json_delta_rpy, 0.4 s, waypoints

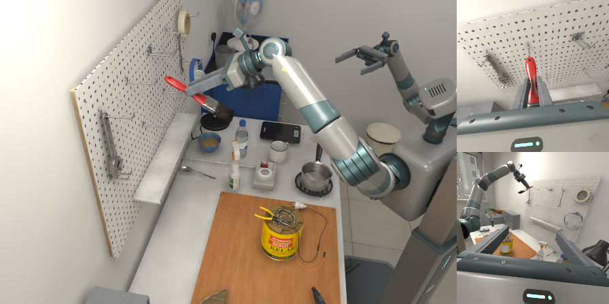R 526 -88 1294, -2 100 -7, 100 2 -3, 128. L 419 757 1486, 61 60 -51, 70 -72 -1, 21. Camera -439 1258 2052, 63 -47 -62, -57 -82 3

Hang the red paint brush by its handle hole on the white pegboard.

{"right": {"position": {"x": 0.1, "y": 0.2, "z": -0.1}, "rotation": {"roll": 0.1, "pitch": 0.0, "yaw": 0.0}}, "left": {"position": {"x": 20.1, "y": 21.7, "z": 10.4}, "grip": 0.00}}
